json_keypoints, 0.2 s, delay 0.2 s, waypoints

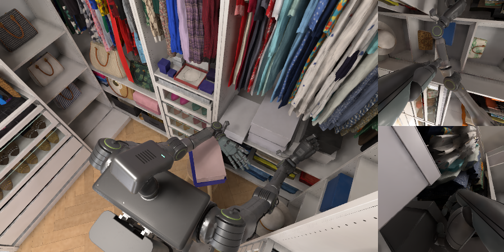R 856 -509 896, 87 -45 -18, 21 0 98, 11, tips 20 36 128, 21 77 129, 8 52 76, -12 50 68, -26 49 61. L 496 -146 936, -77 -37 53, -6 86 51, 36, tips 66 -123 88, 32 -171 115, 5 -183 121, -21 -172 116, -47 -143 105. Camera -23 -242 2107, 42 31 -86, 52 -85 -5
{"right": {"points": [751.3, -455.1, 917.8, 852.8, -509.4, 880.6, 859.2, -509.3, 910.8], "thumb": [20.3, 35.9, 127.6], "index": [20.7, 77.0, 129.2], "middle": [7.6, 52.0, 76.0], "ring": [-11.8, 49.7, 67.6], "little": [-25.6, 49.3, 61.3]}, "left": {"points": [587.6, -101.5, 873.1, 494.0, -121.9, 950.5, 497.6, -169.6, 922.3], "thumb": [66.4, -123.4, 88.3], "index": [32.2, -170.9, 115.2], "middle": [5.4, -182.6, 121.0], "ring": [-21.0, -172.2, 115.6], "little": [-46.8, -143.1, 105.4]}}

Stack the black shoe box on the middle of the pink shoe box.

{"right": {"points": [723.0, -449.1, 918.6, 825.7, -503.4, 887.1, 829.9, -503.3, 906.6], "thumb": [21.3, 44.7, 123.8], "index": [21.7, 69.2, 125.7], "middle": [7.6, 52.7, 74.9], "ring": [-12.2, 52.0, 66.0], "little": [-25.4, 49.9, 60.1]}, "left": {"points": [587.4, -101.4, 873.2, 493.6, -122.1, 950.3, 497.3, -170.0, 921.9], "thumb": [66.2, -123.9, 88.7], "index": [32.3, -171.8, 114.1], "middle": [5.3, -183.7, 119.9], "ring": [-21.0, -172.3, 115.6], "little": [-47.1, -145.8, 101.6]}}
